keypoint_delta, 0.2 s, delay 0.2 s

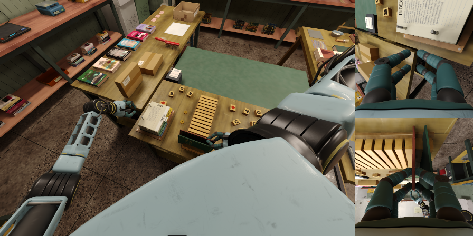R 179 608 204, -66 71 25, -36 -1 -93, 0, tips 18 -9 131, 19 8 131, -19 8 132, -19 -9 131. L -275 590 401, 33 80 51, -14 57 -81, 11, tips 19 13 131, 19 -14 131, -19 -14 131, -19 14 131. Base. Head -30 60. Camera 739, 0 87 50, 100 0 0

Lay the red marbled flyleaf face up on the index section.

R514485494499499496502499504t500521488i500468479m500469478r500531479 L499500500501503496502497503t500500500i500500500m500500500r500500500 B500500500
